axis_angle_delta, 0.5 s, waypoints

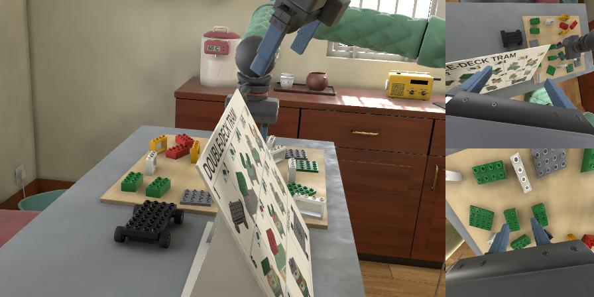R 745 -41 91, 1 0 -100, 94 -33 1, 45. L 788 305 349, 26 -43 -87, -67 -73 16, 110. Base. Camera 997 1031 440, -17 -94 -30, -99 16 5

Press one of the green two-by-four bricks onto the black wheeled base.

right position: -2.7 -0.6 -1.7; rotation: -0.13 0.99 -0.10 0.5
left position: 0.1 0.0 -0.1; rotation: 0.86 0.43 0.26 0.1
